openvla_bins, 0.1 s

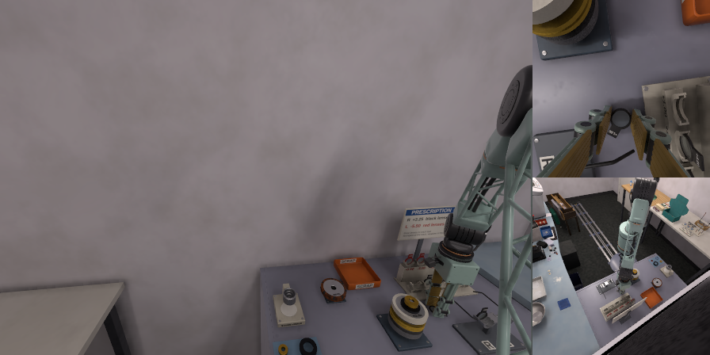R 639 484 808, 0 94 34, 16 -33 93, 36. Camera 757, 0 -94 -34

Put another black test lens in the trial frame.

125 127 127 128 130 129 43
